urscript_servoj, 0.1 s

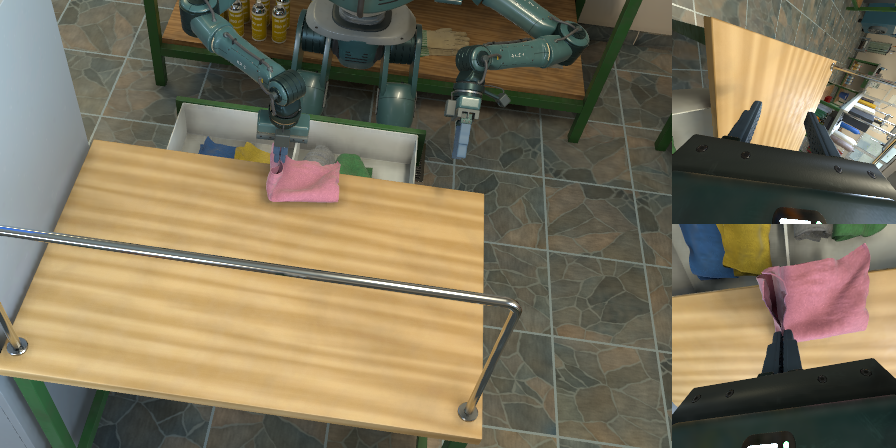R joints 89 26 -89 78 86 -93 46, 539 -133 897, 1 -6 -100, -10 99 -6, 2. L joints 49 65 -49 129 37 -74 -31, 503 264 947, 76 -1 -65, 65 0 76, 60. Torso joints 336. Base. Camera 1728 38 2210, -61 -1 -79, -11 99 7
servoj([1.5451, 0.4516, -1.5519, 1.3648, 1.5036, -1.6157, 0.8109]) # right
rq_move(249) # right
servoj([0.8492, 1.1274, -0.8623, 2.2531, 0.6460, -1.2903, -0.5473]) # left
rq_move(115) # left
set_torso([0.336])
set_base([0.000, 0.000, 0.0000])

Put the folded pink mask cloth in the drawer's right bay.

servoj([1.5588, 0.3877, -1.5679, 1.3519, 1.4824, -1.6492, 0.8603]) # right
rq_move(255) # right
servoj([0.8482, 1.1275, -0.8626, 2.2530, 0.6448, -1.2891, -0.5472]) # left
set_base([0.000, 0.000, 0.0001])
